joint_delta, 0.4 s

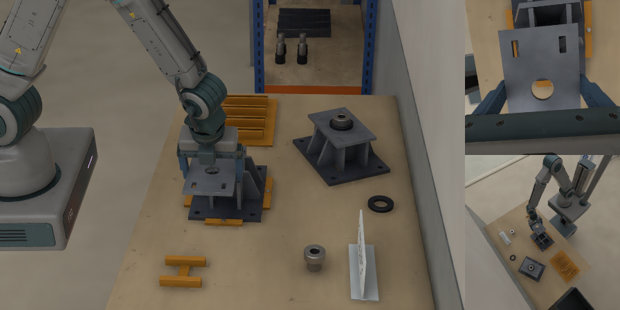R joints 11 24 6 127 28 33 -115, 455 24 116, 2 30 -96, 100 -7 -1, 100. Torso joints 585. Base. Camera 563 -1231 935, -5 85 -53, 100 3 -4

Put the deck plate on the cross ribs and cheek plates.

R398528521458496475619490 B500500500
